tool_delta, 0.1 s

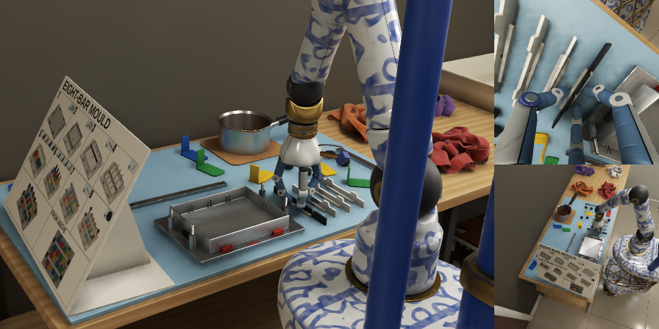R 133 668 1303, 1 100 1, -82 1 -58, 26, tips 0 -21 147, 18 10 147, -18 10 147. Base. Camera 701, 2 41 91, 100 -4 0

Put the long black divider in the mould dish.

R500500503500500500490t500505500i495497500m505497500 B500500500
